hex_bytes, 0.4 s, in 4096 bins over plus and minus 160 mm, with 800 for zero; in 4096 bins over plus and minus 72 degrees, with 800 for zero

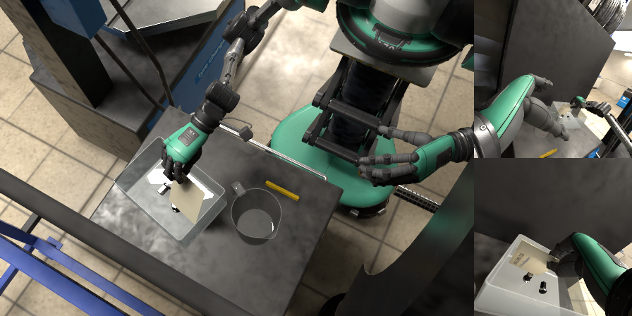R -160 924 346, -26 90 -34, -65 -43 -63, 0, tips 15 43 124, 22 52 125, 5 54 125, -11 45 119, -27 51 109. L 250 729 333, -84 39 37, 51 36 78, 96, tips 15 12 123, 21 -106 124, 4 -106 125, -13 -107 122, -28 -104 102. Camera 1826, -2 92 39, 100 3 0

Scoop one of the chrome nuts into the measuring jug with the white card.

7FF7F881B8878017F9FFF80080080080681480D800800800800800800800800800800800800800800800000800800800800800800800800800800800800800800800
